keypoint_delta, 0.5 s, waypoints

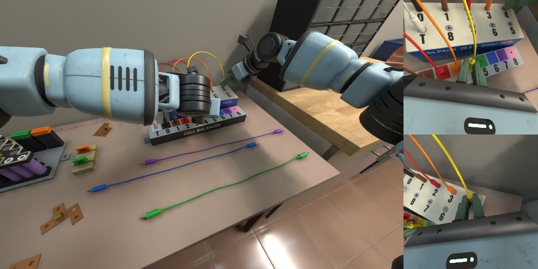R 95 255 566, -53 70 47, 66 -1 75, 11. L 2 288 404, 9 69 72, 99 0 -12, 11. Base. Camera 1169, 0 70 72, 100 0 0

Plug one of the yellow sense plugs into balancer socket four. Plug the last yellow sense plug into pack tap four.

R499521501509502506495503490 L499521501489503499511503496 B500500500
